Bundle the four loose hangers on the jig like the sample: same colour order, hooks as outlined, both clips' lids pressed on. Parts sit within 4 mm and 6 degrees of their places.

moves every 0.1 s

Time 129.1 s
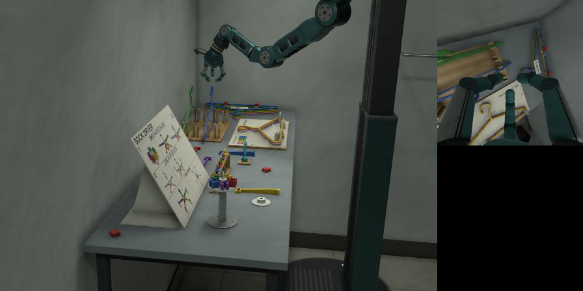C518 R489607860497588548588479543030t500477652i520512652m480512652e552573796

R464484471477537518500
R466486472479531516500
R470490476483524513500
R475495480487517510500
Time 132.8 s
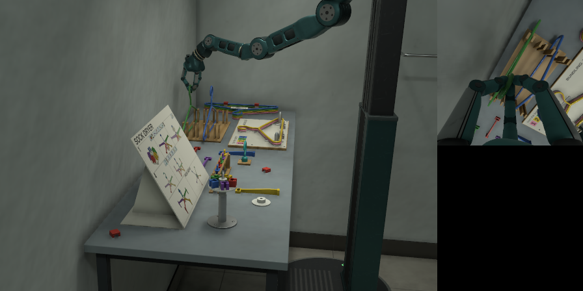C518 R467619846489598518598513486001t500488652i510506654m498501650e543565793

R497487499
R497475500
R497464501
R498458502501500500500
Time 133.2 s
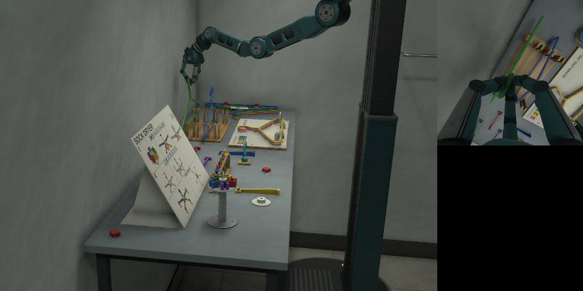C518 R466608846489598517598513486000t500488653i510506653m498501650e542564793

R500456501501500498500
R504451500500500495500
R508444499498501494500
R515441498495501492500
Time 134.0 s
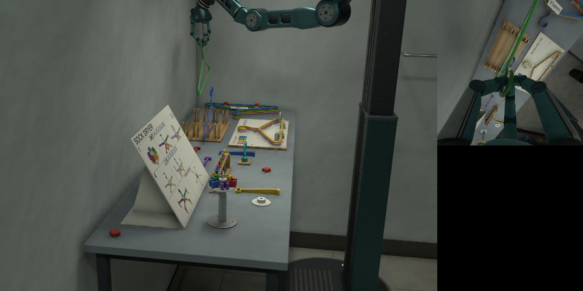C518 R480565844510599505598491484001t500488653i508505654m496502652e537537801

R535468499492500494500t500501500i496498498m499500500
R535482502493499497500t500503498i492495496m504498498
R533495505495499499500t500506497i488493494m508495496
R530511507496500500500t500509496i486492492m511494494
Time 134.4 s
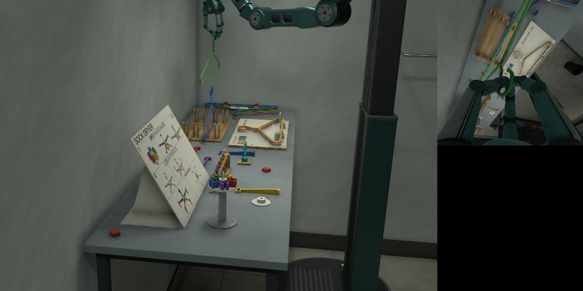C518 R497557845514599496598485486000t500490651i507504653m495503652e542536807

R526525506497501501500t500506497i488493493m509495495
R521541501499502501500t500503499i492495495m506497497
R518551496501503500500i492496496m505497498
R518556491502503499500
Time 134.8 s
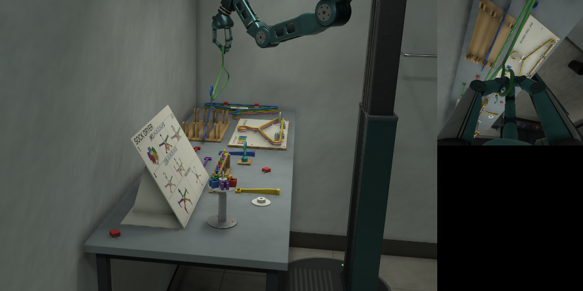C518 R506575845513599495598486483000t500490652i507504653m495503652e549555807

R518555485502501499500i491495495m506496497
R521550482502499500500t500504498
R523544481502498502500m507496496
R518536486502498504500
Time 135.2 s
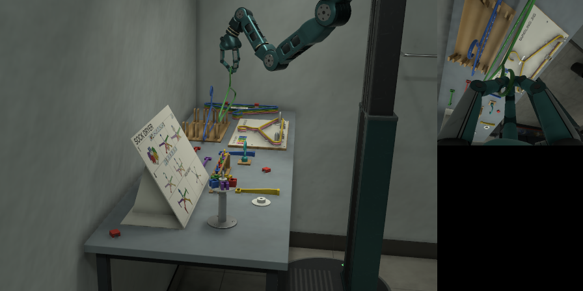C518 R515597837511599498598489484000t500490652i507504654m495503652e558577798

R510531492501499505500t500505498i490494495
R504531497500500504500i490494494
R501533499500500503500
R500534500i489494493m508495495
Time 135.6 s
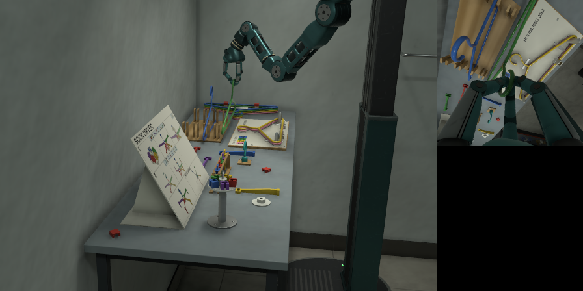C518 R517611836506600499599494484000t500490652i507504654m495503652e565588792

R502532499500500502500t500505497
R510524498500500502500t500506497
R520516497500500502500i489493493m509495495
R532512495500500502500
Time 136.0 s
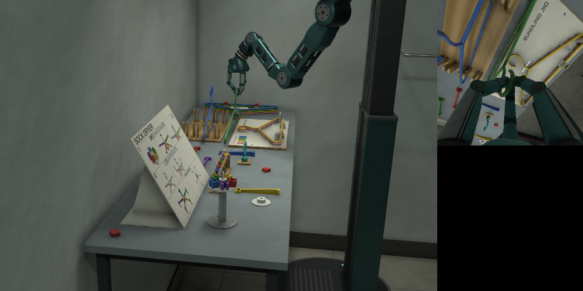C518 R523620835503600499599497484000t500491652i507504653m495503652e572594787

R541511493500500502500i488493493
R544513493500500502500
R544518493t500506497m510494494
R542523493
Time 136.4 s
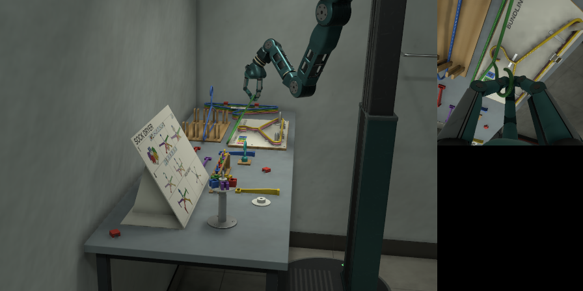C518 R542627832500600499599500484000t500491652i507504653m495503652e584602780

R539527494
R535531495
R531535495499500499500
R526536495499500498500
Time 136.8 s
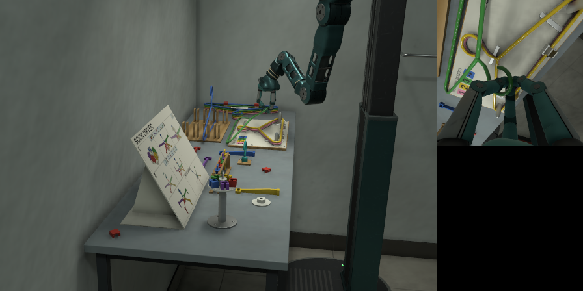C518 R556642830501600498599499484000t500491652i507504653m495503652e594607771

R521534496t500505498i490494494m508495496
R515529497t500502499i492496496m505497497
R509523498500500499500
R506518499
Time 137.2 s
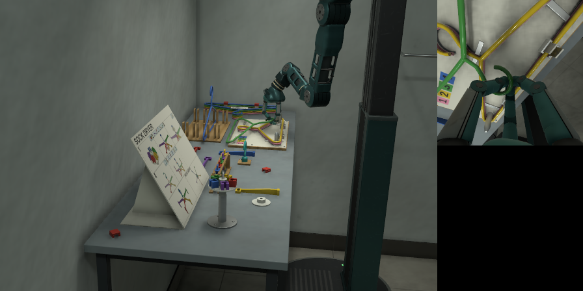C518 R562652829502600498599498484000t500490652i507504654m495503652e597609765

R504514499
R502507500
hold
Rt500504498i491495495m506496497
Rt500505498i490494494m507496496
Rt500503498i492496495m505497497
Rt500499499i497498497m501500498
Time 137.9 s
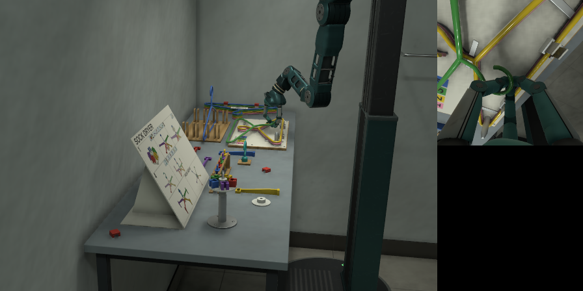C518 R563656828502600498599497484000t500491652i507504654m495503652e598609764

Rt500492501i506503499m492505500
Rt500488501i511507499m487508500
Ri511507500m487507501
hold
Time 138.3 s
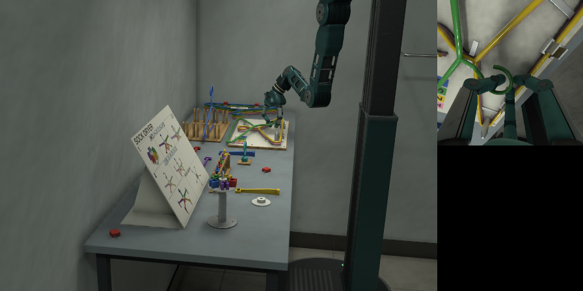C518 R563656828502600498599497484020t500480653i515509652m485509652e598609764

hold
hold
hold
hold
R500495500
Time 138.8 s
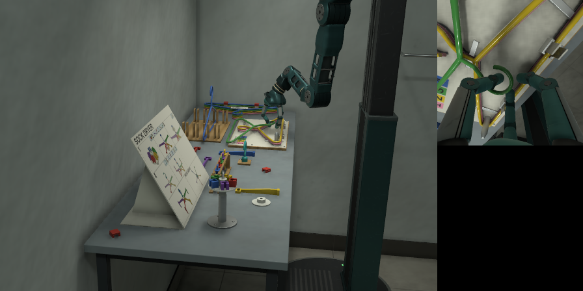C518 R563656828502600498599497484027t500478653i519511653m481511653e598609764

R499488500t500498500i502501500m498501500
R499481500
R497478500500499500500t500498500
R492482500500496499500
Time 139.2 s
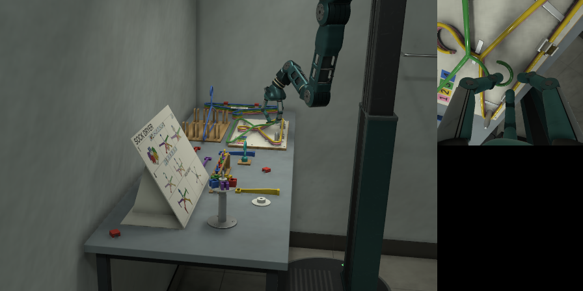C518 R562649828502600498599498485031t500476653i521512653m479512653e597608766

R486487499499492498500
R477491496498487497500
R467495493498483495500
R457499489497479494500
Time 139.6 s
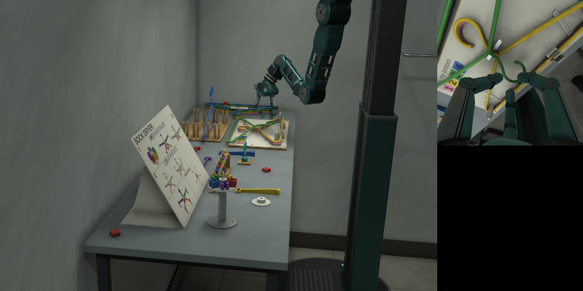C518 R553645827508600497600492503032t500476653i521512653m479512653e592606772

R451501485495476493500
R453503484495477494500
R459504484496480495500
R469504487497484496500
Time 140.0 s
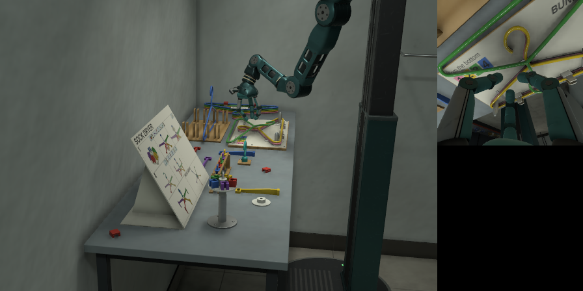C518 R533646820519598495592484537032t500476653i521512653m479512653e578601778

R478504491498488497500
R488506494499493499500
R495508497500496500500
R499506499
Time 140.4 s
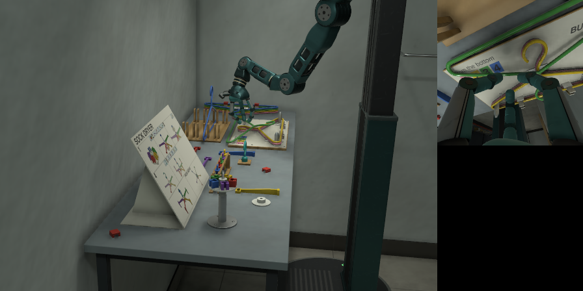C518 R527648817523597496585482549032t500476653i521512653m479512653e573599780

hold
hold
hold
hold
R501504500
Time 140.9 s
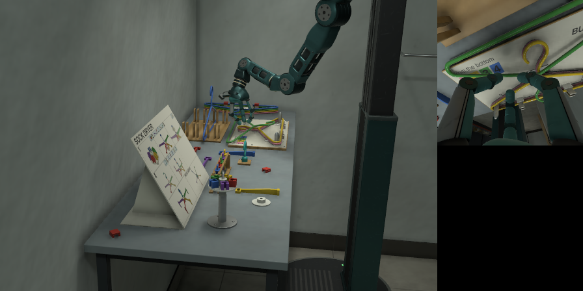C518 R527649817522597496585482549032t500476653i521512653m479512653e573599779

R503508499499500500500
R504514499498500501500
R505517499
R505517499
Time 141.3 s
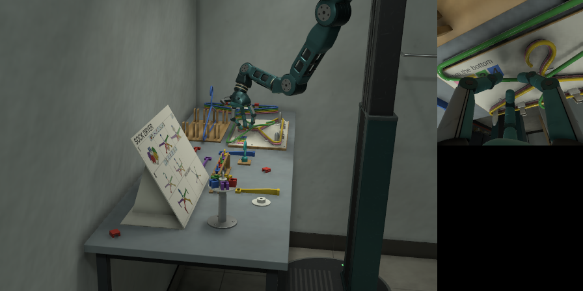C518 R529654817522597494585484549032t500476653i521512653m479512653e575599779

R504514499
R503512499
R502509500
R501505500499500500500
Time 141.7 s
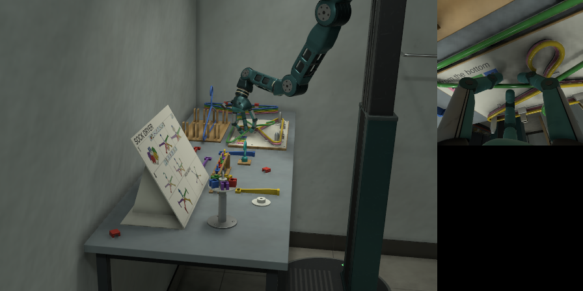C518 R530660817522597494585484549032t500476653i521512653m479512653e576600778

hold
hold
Rt500503500i497498500m503498500
Rt500506500i495497500m505497500
hold
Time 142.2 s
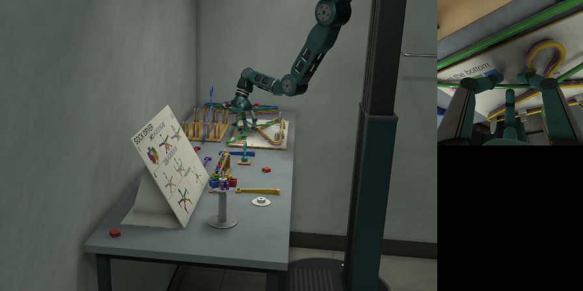C518 R530660817522597494585484549029t500477653i520512653m480511653e576600779

Rt500506500i494497500m505497500
Rt500502499i497499499m502499499
Rt500508497i490494495m510495495
Rt500513494i483490490m517490491
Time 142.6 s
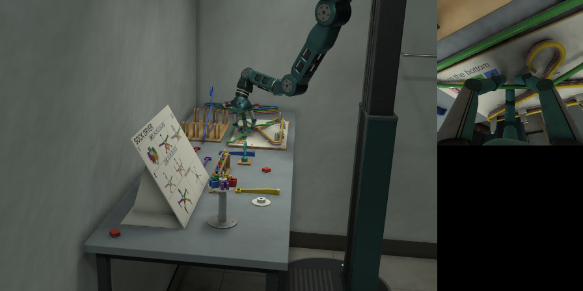C518 R530660817522597494585484549016t500484652i514508652m486508652e576600779

Rt500516492i480488487m521488488
Ri483490490m520488488
Ri485492491
Rt500508496i487493492m520488488
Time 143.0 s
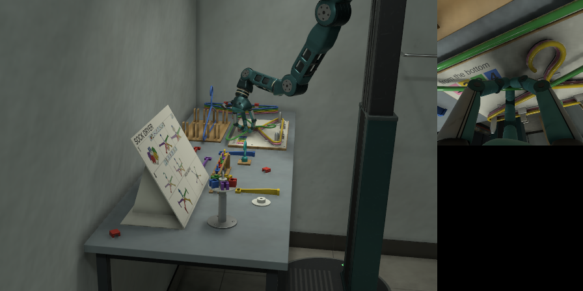C518 R530660816522597494585484549006t500491649i507504649m486508652e576600779

Ri488493492
Ri489494493m519489489
R500499500t500506497i490494494m518490490
R500494500t500505497i491495494m517490490
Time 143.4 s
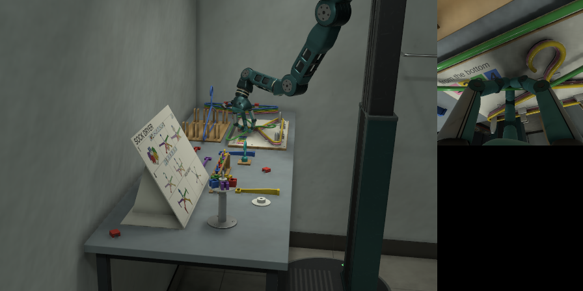C518 R530660816522597494585484550006t500491649i507504649m485508652e576600779

R500487500i492495495m516491491
R500479500501500500500t500504498i493496496m515491492
R500475499m514492492
R499478499t500503498
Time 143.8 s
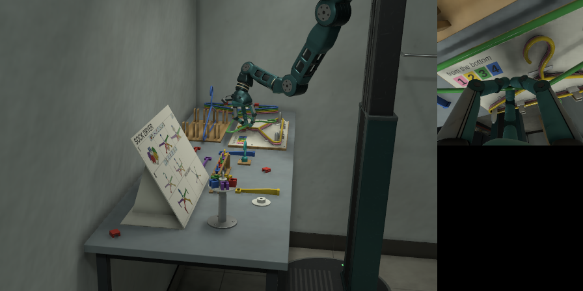C518 R530652816522597495585484549007t500491649i508504650m485508652e576600778

R499484500i493496496
R500491500i494496496m513492493
Rm514492493
Rt500505498i492495495m516491492
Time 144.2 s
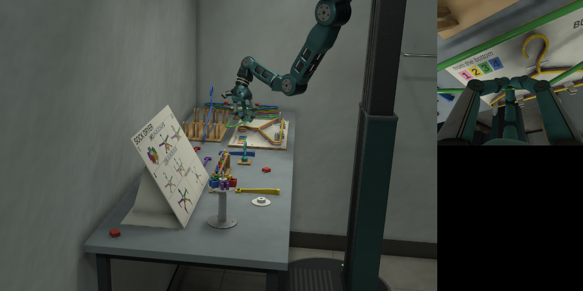C518 R530647816522597495585484550007t500491649i508505650m485508652e575600779

Ri491495494m517490491
Rt500506497
Rt500505498m516491491
Rt500504498i493496496m514492492
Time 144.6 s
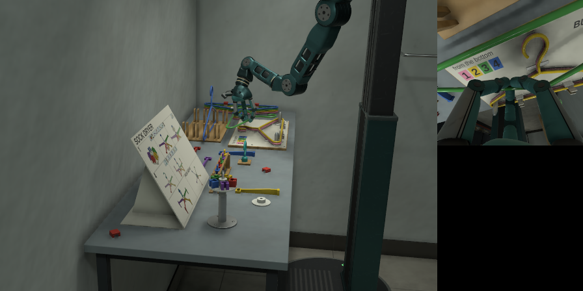C518 R530648816522597494585484549007t500491649i508504649m485508653e575600779

Rt500503498i494496496
R500499500501499500500t500502499i495497497m512493494
R500498502503497500500i496498497
R500495504505495501500i495497497
